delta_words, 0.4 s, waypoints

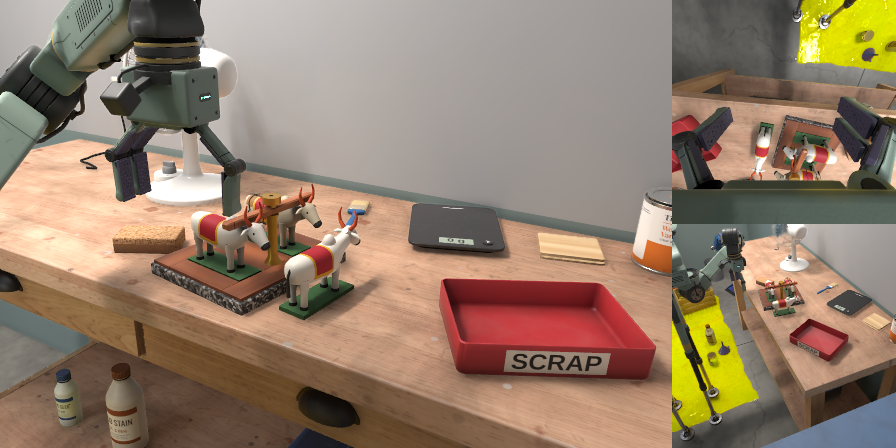R -167 215 603, 0 100 0, -91 0 42, 120. Base. Camera 417, 1 36 93, 100 -2 0

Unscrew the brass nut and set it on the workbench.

R right 2 down 1 away 1 tipaway 0 B542443500
